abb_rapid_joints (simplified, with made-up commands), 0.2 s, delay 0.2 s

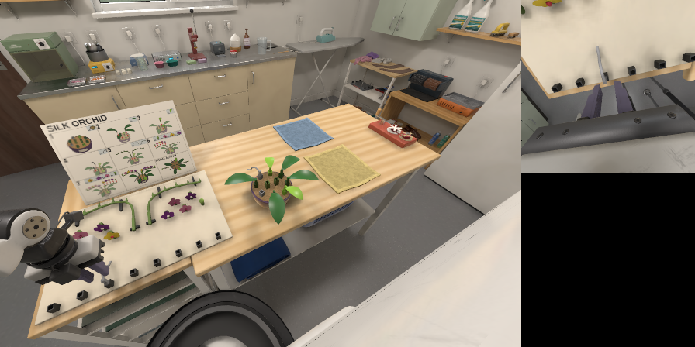R joints -99 97 91 120 84 86 -20, 565 262 88, -2 -1 -100, 0 -100 1, 24. Torso joints 664. Base. Camera 242 -36 607, 62 -31 -72, -45 -89 0
MoveAbsJ [-98.8,97.1,91.5,119.9,83.6,85.8,-20.5], v10, fine, tool0;
g_MoveTo 23.7;
Set_torso [663.7];
Set_base [0.0,0.0,0.0];

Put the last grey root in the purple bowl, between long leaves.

MoveAbsJ [-99.0,96.7,92.3,119.9,84.7,85.3,-20.1], v20, fine, tool0;
Set_base [-0.1,0.2,0.0];
